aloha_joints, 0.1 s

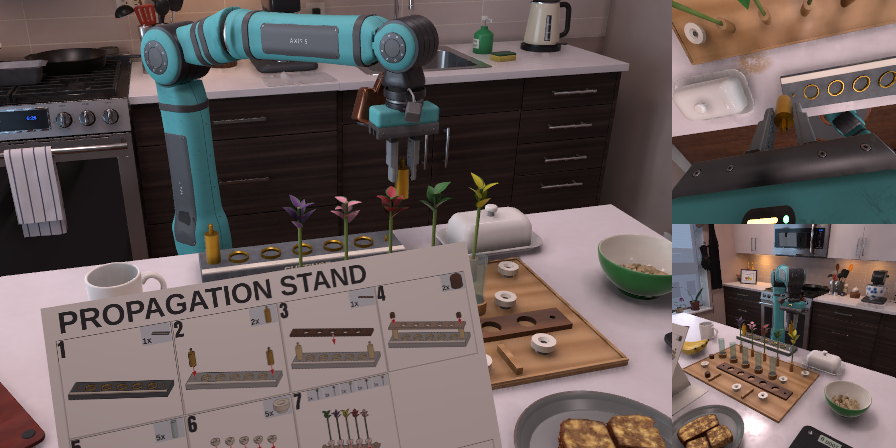R joints -46 -9 97 0 92 -142, 407 360 165, 1 0 -100, 15 -99 0, 24. Camera 1488 79 582, -90 14 -42, 15 99 -1
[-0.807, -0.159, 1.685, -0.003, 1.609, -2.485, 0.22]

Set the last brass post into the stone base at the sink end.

[-0.811, -0.211, 1.843, -0.001, 1.512, -2.826, 0.15]
